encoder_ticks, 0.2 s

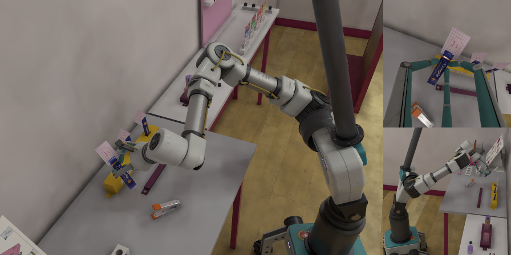R joints 142 9 -108 96 79 -98 -151, 778 -24 146, 56 -44 -70, -62 -79 0, 22, tips 0 -30 201, 10 5 199, -10 5 199. Torso joints 110. Base. Camera 546 689 947, 0 -74 -68, -100 3 -4
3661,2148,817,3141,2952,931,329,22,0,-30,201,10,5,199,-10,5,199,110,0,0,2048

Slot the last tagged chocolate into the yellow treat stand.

3679,2197,743,3289,2790,960,360,7,0,-23,199,10,-1,198,-11,0,199,110,0,0,2048
